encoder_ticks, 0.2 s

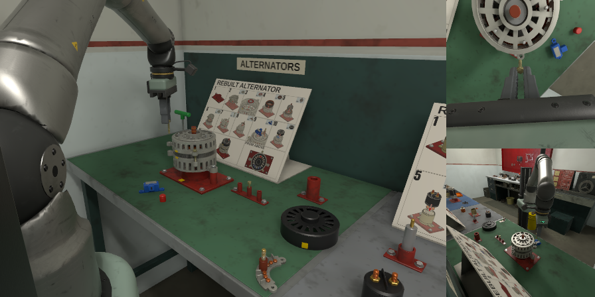R joints 14 49 -13 65 11 67 89, 653 -235 186, 0 0 -100, -90 43 0, 9. Torso joints 546. Base. Camera -272 -118 404, 90 -29 -32, -31 -95 -1
2207,2608,1898,2783,2168,2814,3059,9,546,0,0,2048

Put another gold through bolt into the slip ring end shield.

2205,2620,1899,2792,2172,2791,3061,0,546,0,0,2048
